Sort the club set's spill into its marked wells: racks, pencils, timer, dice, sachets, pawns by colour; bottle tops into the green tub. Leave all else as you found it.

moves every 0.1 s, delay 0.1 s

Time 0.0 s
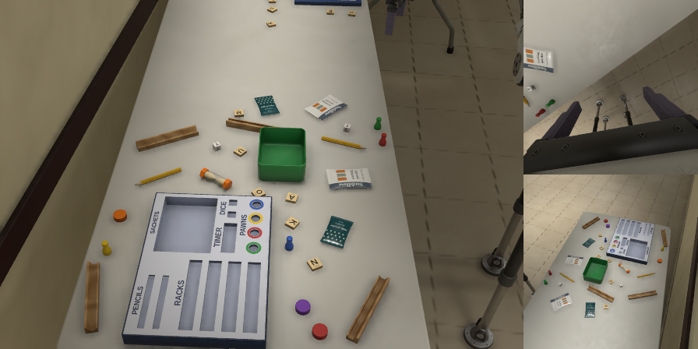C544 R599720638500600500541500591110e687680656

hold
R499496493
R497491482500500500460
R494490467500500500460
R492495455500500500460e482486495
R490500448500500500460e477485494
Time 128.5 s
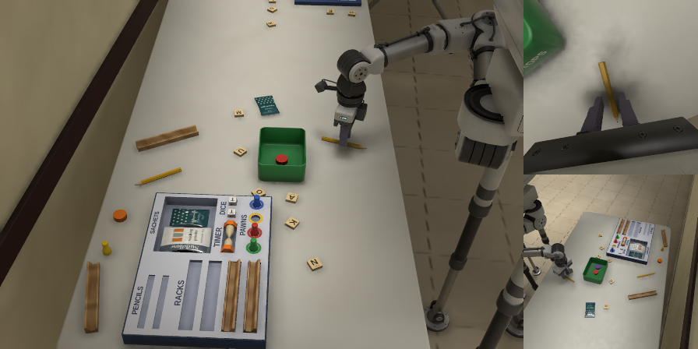C544 R559762556500600500535500594027e646695584

R501506500
hold
hold
R500500500500500500473
hold
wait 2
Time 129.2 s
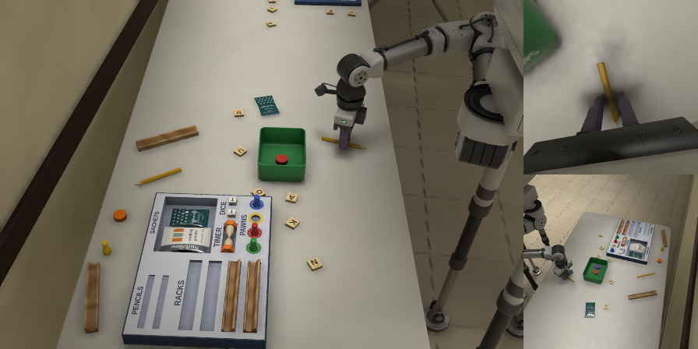C544 R559765556500600500535500594027e646697584

hold
hold
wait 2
R500481500e501487497
R499462500e503478495
R500451500
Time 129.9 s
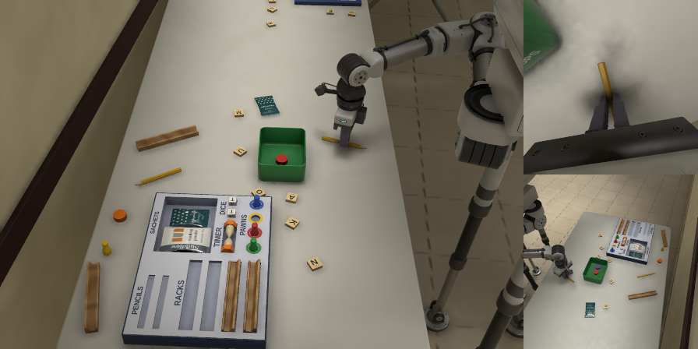C544 R559763556500600500535500594010e646695584

R500455500500500500500
R500471500
R500488500
hold
hold
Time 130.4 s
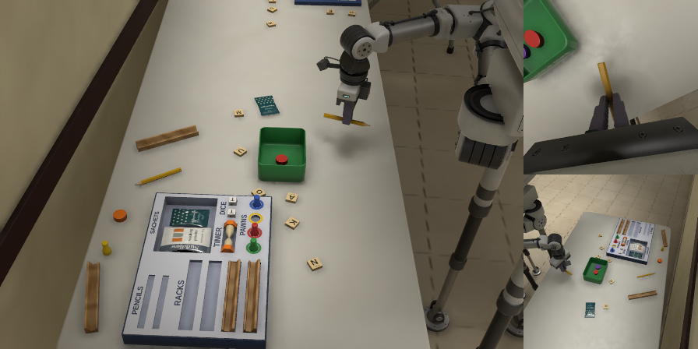C544 R559745556500600500535500594010e647688582

hold
hold
hold
R500501501
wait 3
B503501500
B513505500
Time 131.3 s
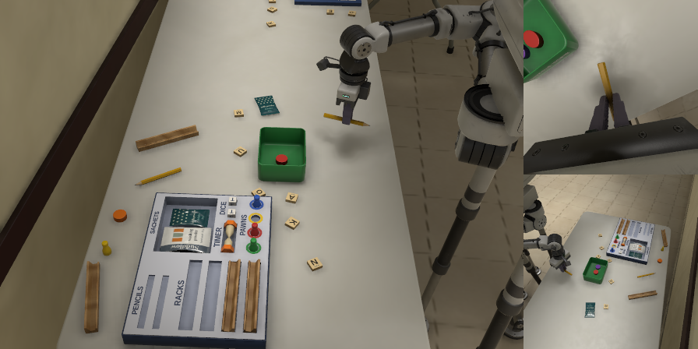C544 R559745557500600500535500594010e647688582

B528510500
B542516501
B552520501
B557522501
B558522500
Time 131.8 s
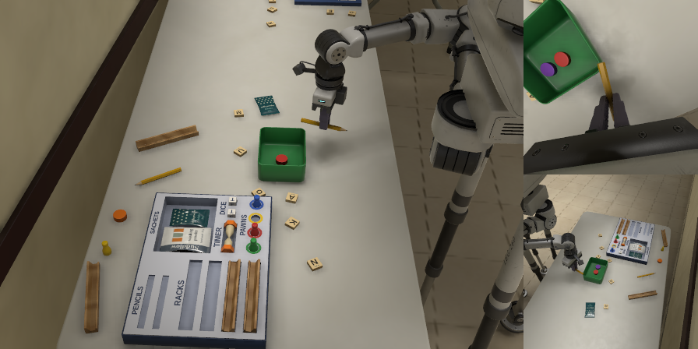C544 R541745550500600500535500594010e631688577

B553520500
B544516500
B532512501
B517506501
hold
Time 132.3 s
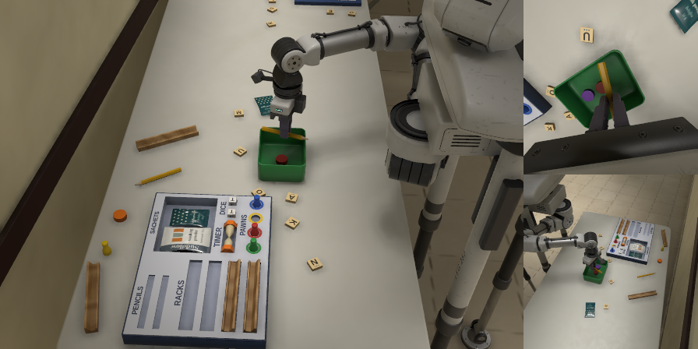C544 R517745542500600500534500594010e606688568

hold
hold
hold
hold
hold
R496491493500499500500
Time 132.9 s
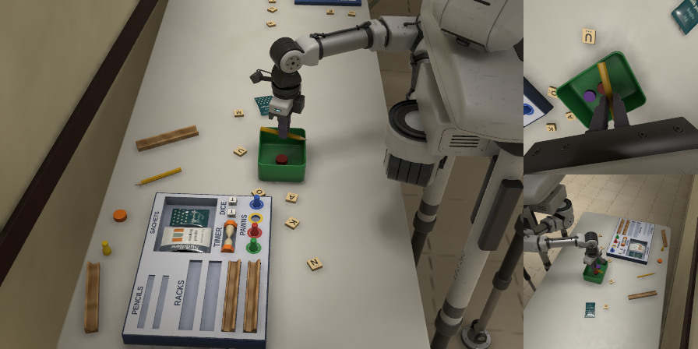C544 R518745542500600500534500594010e605688568

R490483485500497500500
R483484473500491500500
R478491465500485500500e463492504
R475496460500481500500e456493503
R474497460500481500500e454494502
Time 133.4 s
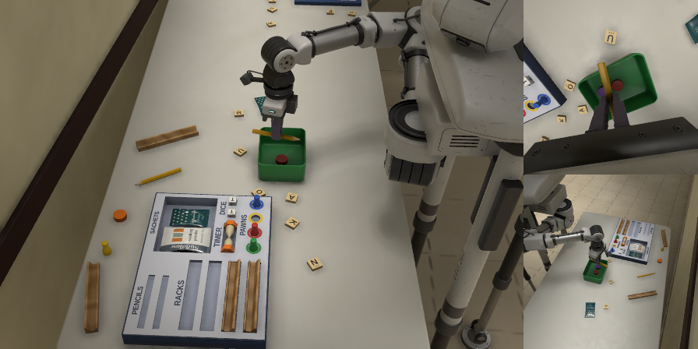C544 R512740533500600500523500597010e595685569

R474498460500481500500e452496500
R475499460499481500500e452498498
R475500460499480500500e452499495
R475499460500480500500e451499492
R474500460500481501500e451499489
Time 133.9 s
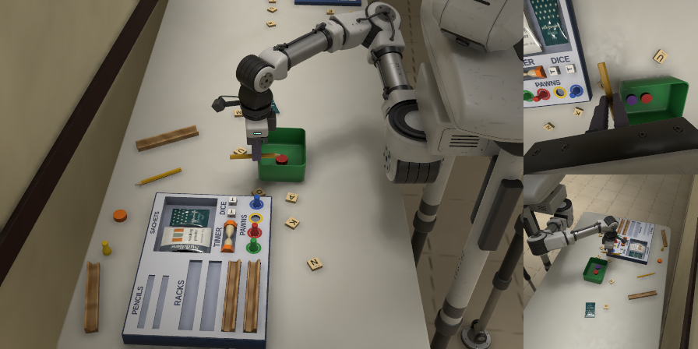C544 R499739512500600500489500599010e570682568

R474500460500481501500e452499486
R475501460500481500500e452501484
R475501460500481500500e453503481
R474501460499481500500e455503479
R474501460499480501500e457503476
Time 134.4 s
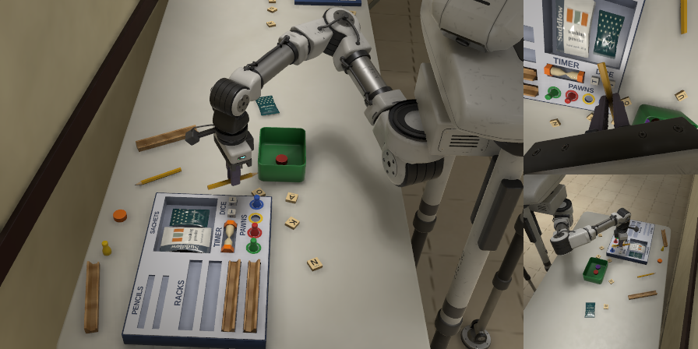C544 R486739491500600500456500590010e545682560

R475501460500480501500e458504474
R475502459500481501500e460505472
R475502459500481500500e462505470
R475502460500481500500e464505468
R474502460500480500500e466506467
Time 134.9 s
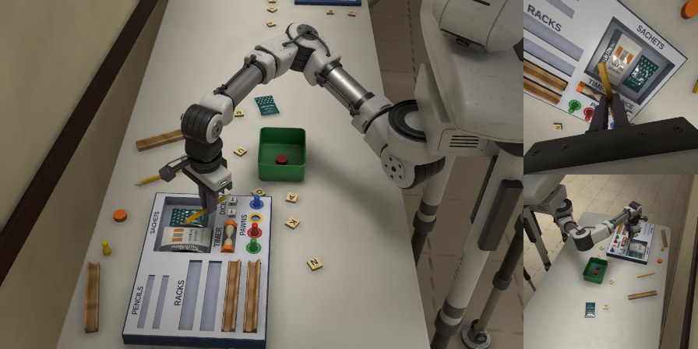C544 R474740470500600500429500570010e524684546

R474503460499481501500e468507465
R475504460499481501500e471508465
R475505461500481501500e473508463
R475505461500480500500e474508460
R474506460500481500500e477509460
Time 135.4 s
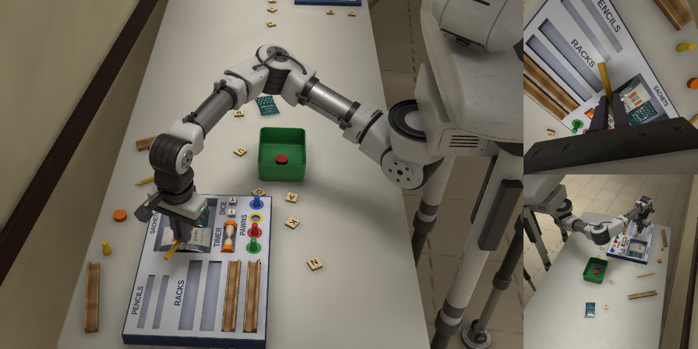C544 R461741450500600500409500542010e508688528

R474507460499481501500e479510459
R475510461500481501500e482511459
R477515463500483501500e485512461
R479519467500487501500e487513463
R486522479e491514476
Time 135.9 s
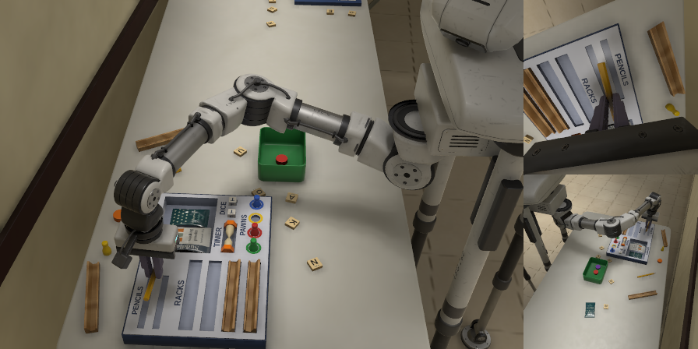C544 R449746430500600500400500510010e498693506

R493521490e496510490
R498514498499500500500e499507500
hold
R500500500
hold
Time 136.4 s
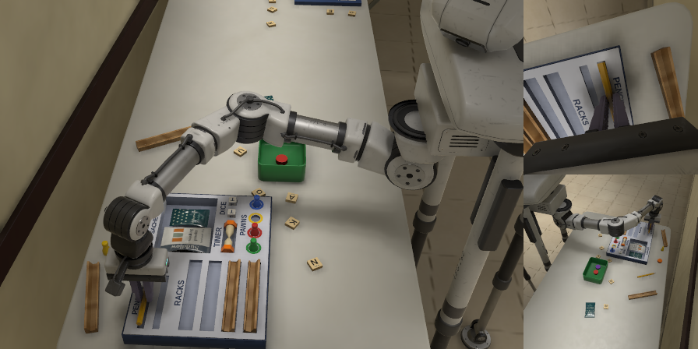C544 R445754424500600500400500504010e496698500

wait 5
R500499500
hold
hold
hold
R501502501
R501504502
R501505502
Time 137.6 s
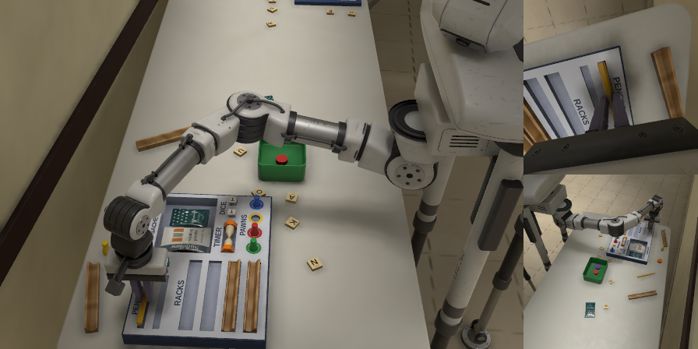C544 R445754424500600500400500504010e496698500

R500504500
R500504499
R500503500
R500502500
hold
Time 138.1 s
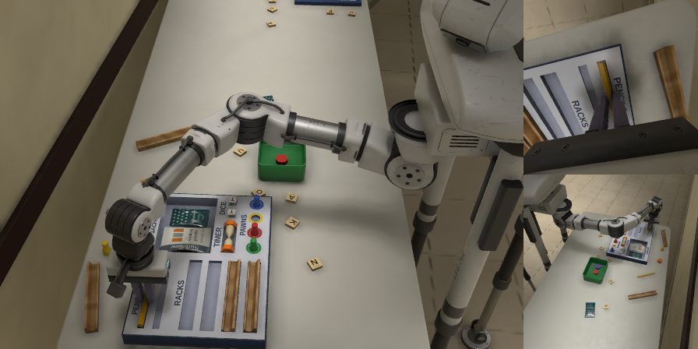C544 R445756424500600500400500504010e496699500

hold
R500500500500500500510
R500500500500500500507
hold
hold
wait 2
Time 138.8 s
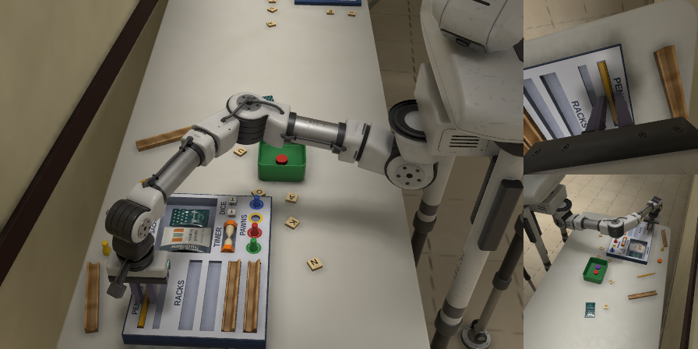C544 R445756424500600500400500504017e496699500

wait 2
R497489504
R493478511500500500511
R483476523
R475483534e503492509
R469490542e504495512
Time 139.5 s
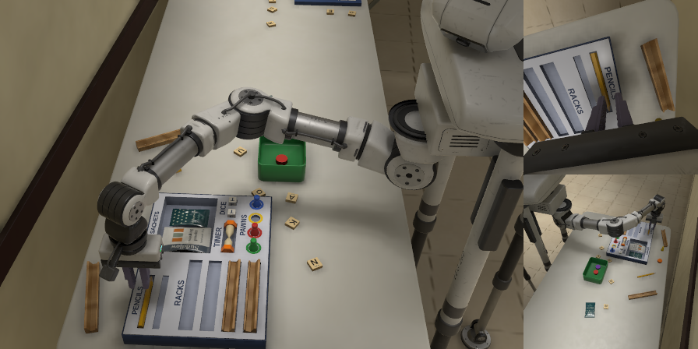C544 R441749430500600499400500504017e496697502

R468494543e503499510
R468499543e501502506
R468502543
R470505541
R473508536
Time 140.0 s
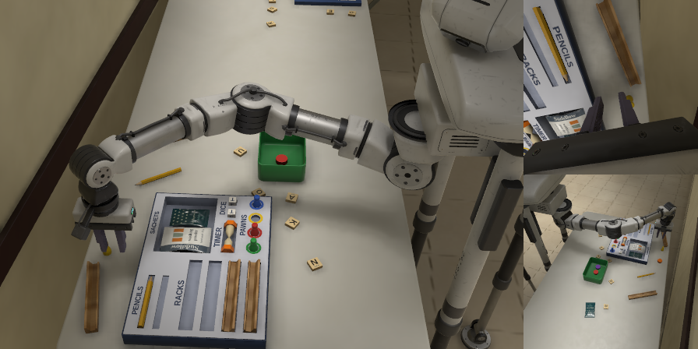C544 R424747452500600499400500504028e497696506

R480512526
R488513516
R495509508
R498503503
hold
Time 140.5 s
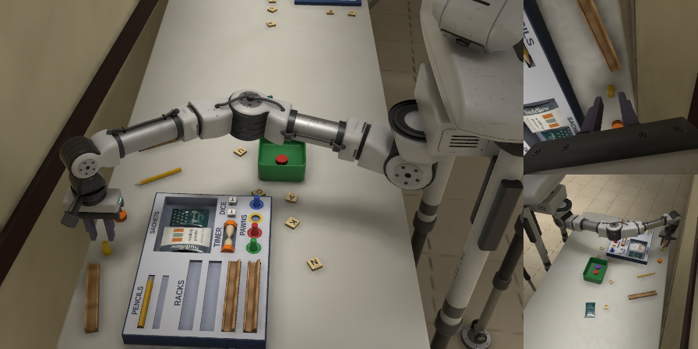C544 R417752462500600500400500504028e496700505

hold
hold
R500508500
R499516501
R499520501e500507502
R500517501e500504502
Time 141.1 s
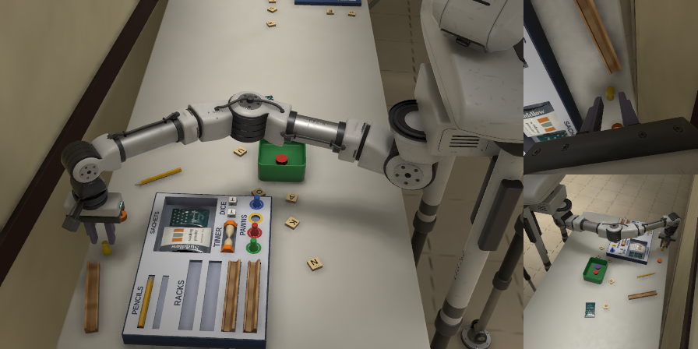C544 R417756462500600500400500504028e496702506

R500510500
R500506500
hold
hold
R500500500500500500472
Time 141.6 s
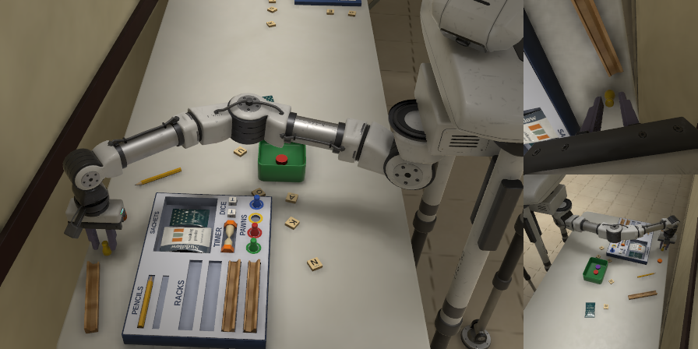C544 R417760462500600500400500504028e496704506

hold
hold
hold
hold
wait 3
R504486500
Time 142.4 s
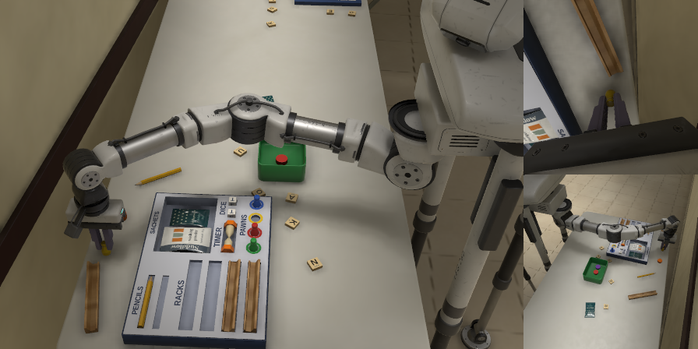C544 R417760462500600500400500504012e496704506

R511473502
R527467506
R543474510e519481544
R553481512e525481550
R556487513
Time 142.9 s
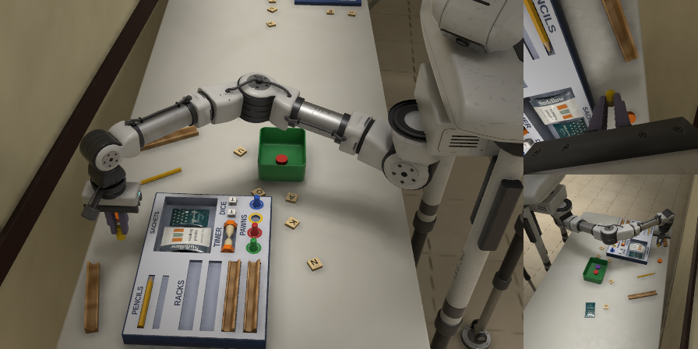C544 R429749465499600500400499504012e501697517

R557492513
R558494512e529492540
R558495512e531490537
R558496513
R558498513500499499500
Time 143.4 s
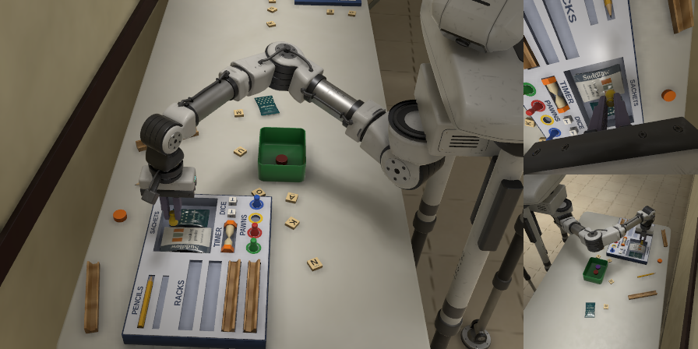C544 R458745471499600500400499504012e515691539

R558499512e533496530
R558500512e534496528
R558502512e535497526
R555505512e535500524
R551508511
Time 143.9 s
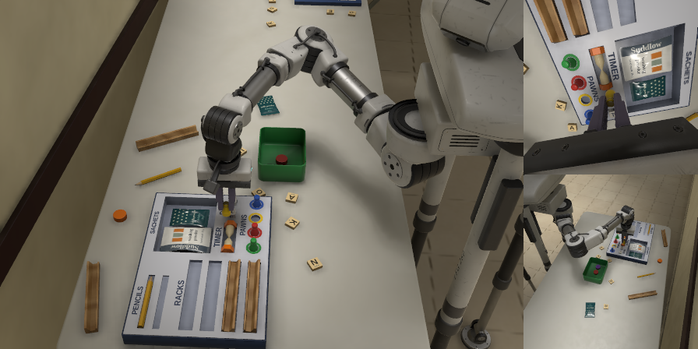C544 R487745478499600500400499503012e532690555

R537512508
R522514505
R509510502
R503504500
hold
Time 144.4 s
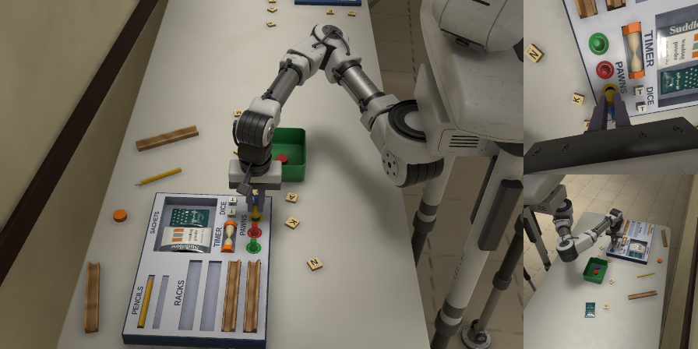C544 R500750481500600500400500503012e543692562

hold
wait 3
R500502500502500498500
R500504499504500495500
R499505499
R499505499
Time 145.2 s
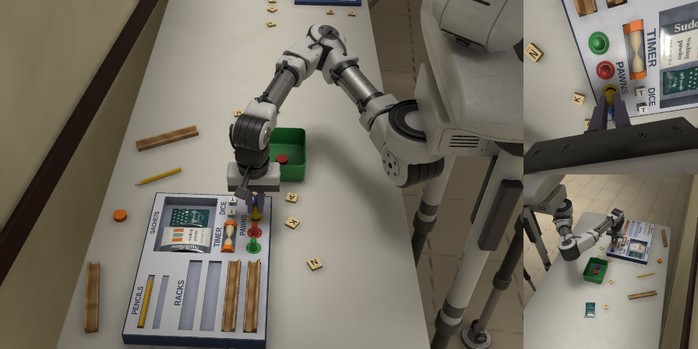C544 R500751481504600503400504503012e540692560

R500507500
R501508500
R500506500
hold
hold
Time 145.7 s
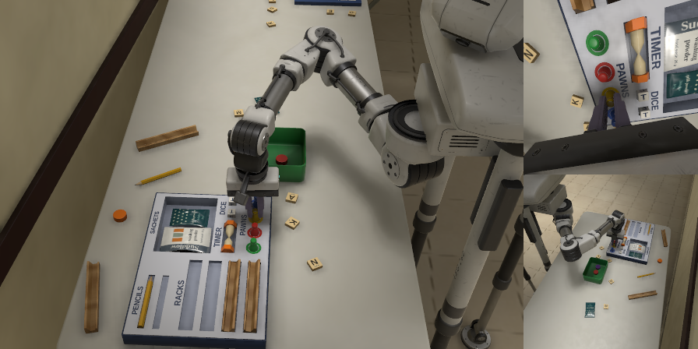C544 R500754481504600503400504503012e539693560

R500500500
hold
hold
R500500500500500500510
R500500500500500500509
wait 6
R499487501e502492499
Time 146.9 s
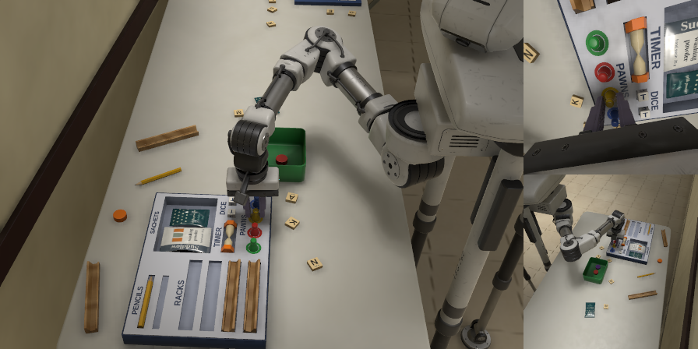C544 R500754481504600503400504503021e539693560

R496475505500501500518e506486500
R486474519500507501500e514487504
R475483533500513501500
R468490542500516500500
R467493544499517500500
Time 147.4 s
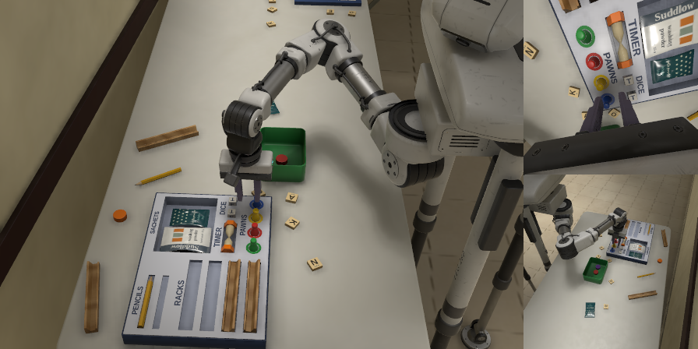C544 R495745488504600503401503512035e543689561

R468496544500518501500e512501506
R468498544500518501500e508499503
R467499543500518501500e505499502
R467499544500518501500e500501500
R467500544501518501500e497501499
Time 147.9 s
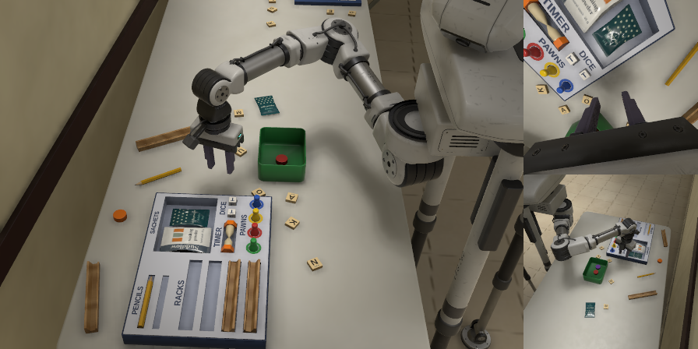C544 R478743510504600500409503541039e548690564

R467500544501517501500e494502498
R467501543500517502500e491503497
R467502543500518502500e489503496
R467504543501518501500e485504494
R466505543501518501500e482505492
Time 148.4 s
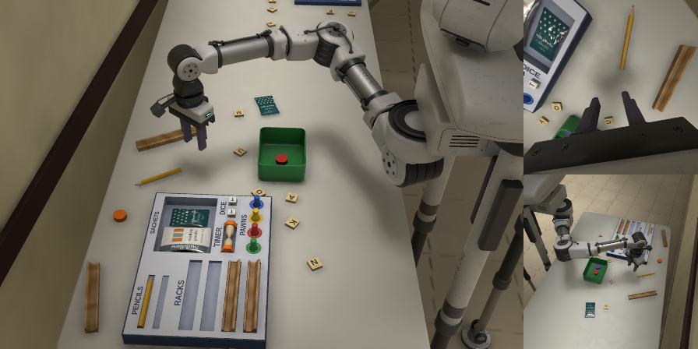C544 R461743532502600499426502568039e545691563

R467508543501518501500e479506490
R468511542501518501500
R470517538501516501500
R474522532501514502500
R483524521501509502500
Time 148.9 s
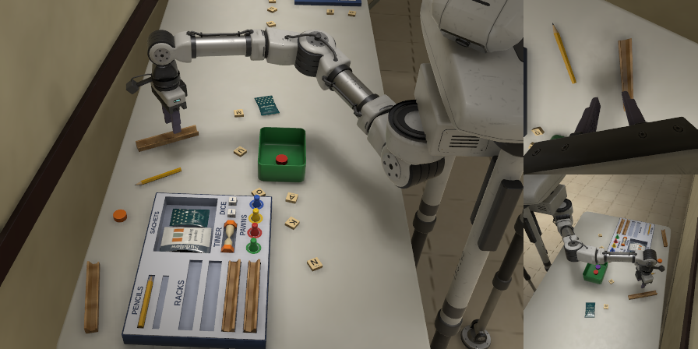C544 R446747552502600499448501586039e534695557

R491522510
R497514502
hold
hold
hold
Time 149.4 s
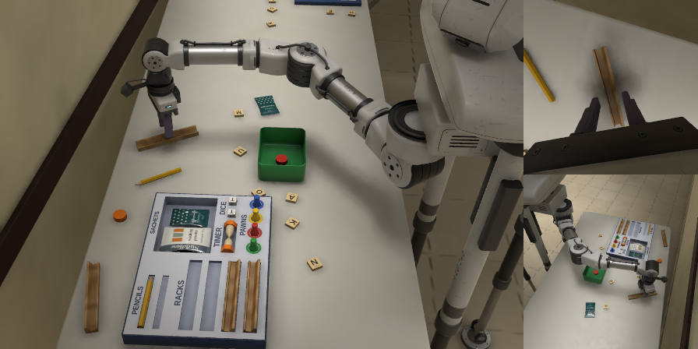C544 R440756559500600500457500591039e530701556

hold
R500507500
R500514500e500505501
R500517500e500505501
R500514500
R500509500
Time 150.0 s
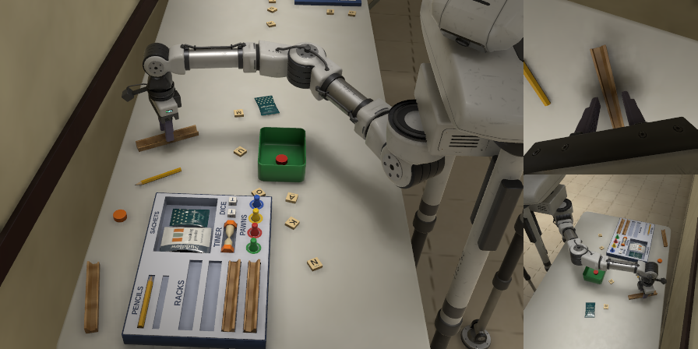C544 R440760559500600500457500590039e531702556

R500505500
hold
R500500500500500500461
hold
hold
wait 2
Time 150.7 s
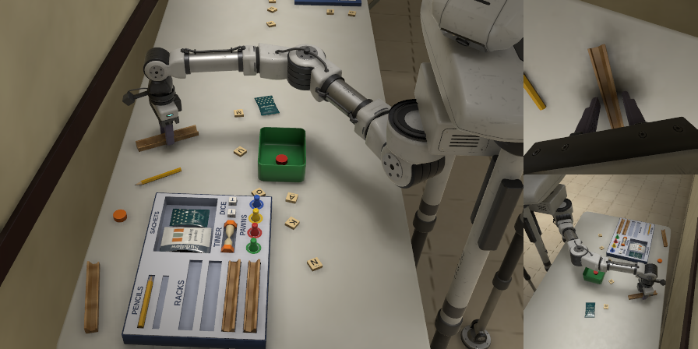C544 R440763559500600500457500590038e531704557

hold
hold
hold
R501487495
R502474488500498500500
R506470472500493500500e506482501
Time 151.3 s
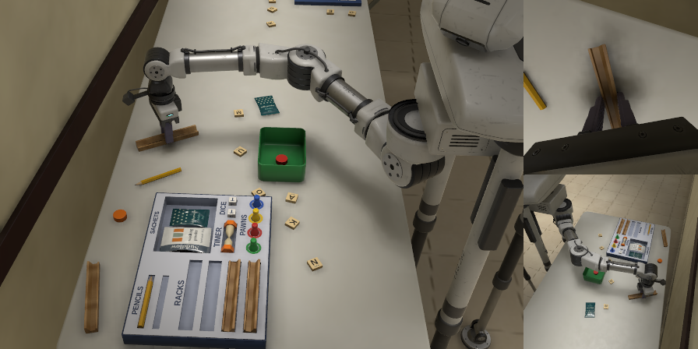C544 R440762559500600500457500590024e531703557

R509477456500488500500e508484502
R511484446500486500500e505487501
R511488444500486499500e502491499
R511492444499486499500e498493497
R511494443499485500500e495495496
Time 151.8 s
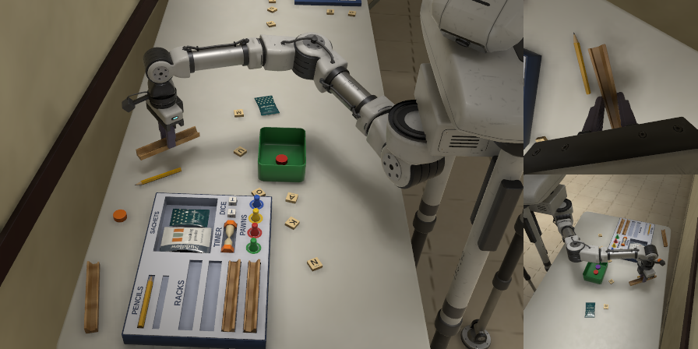C544 R444750538499600501441499581024e533696557

R511496442499486500500e493495494
R511496442500486500500
R511497443500486500500
R511497443500485500500e485497488
R511497443500486499500e484496486
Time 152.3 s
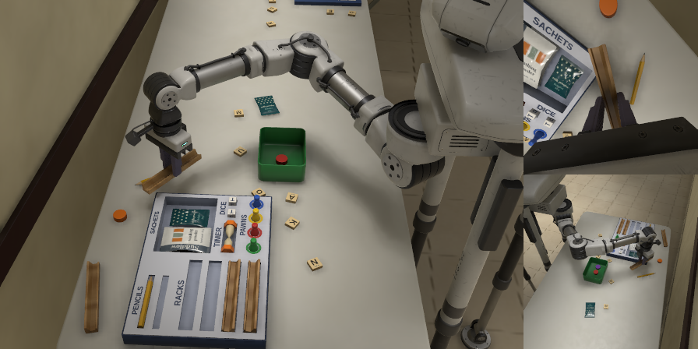C544 R450748508499600501423499564024e529694554

R511497443500486499500e481497483
R512499443499486500500e481498482
R512499443499485500500e480498480
R511499443500485500500e478499477
R510500443500486500500e476499473
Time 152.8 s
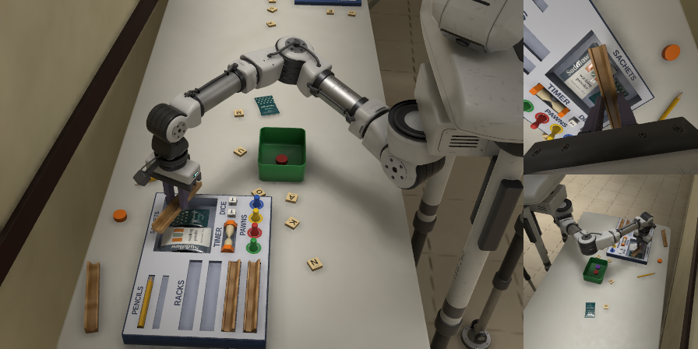C544 R457747480500600500409499542024e520692545

R511501443500486500500e476499470
R511501443500486500500e477500469
R511501443499486500500e477501466
R511502444499486500500e478502465
R511504445500488500500e479502462
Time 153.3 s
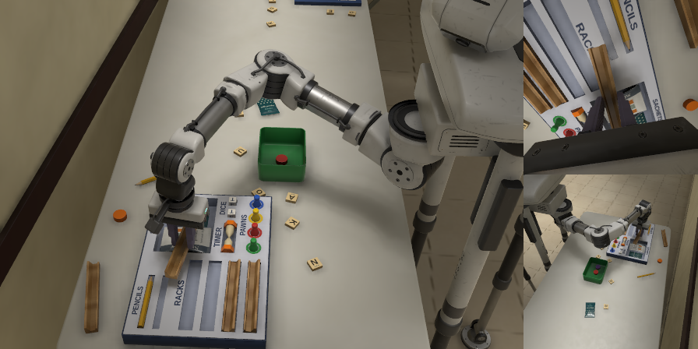C544 R463747450500600500402499518024e508691529

R510507450500490500500e481503462
R507511463500494500500e487505473
R504513478
R502509491
hold
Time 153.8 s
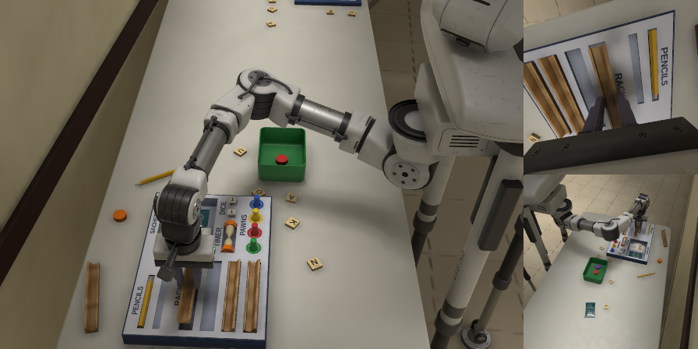C544 R467752429500600501400500504024e500693514

R500500500
hold
hold
R500502500
R500504500
R500505500
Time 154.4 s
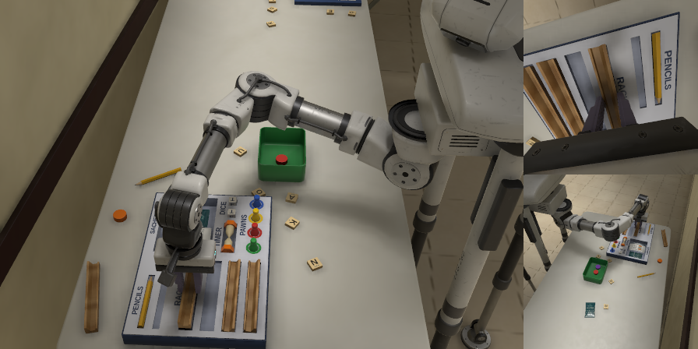C544 R468753428500600500400500504024e500694513

R500505500
R500506500
R500507500
R500505500
hold
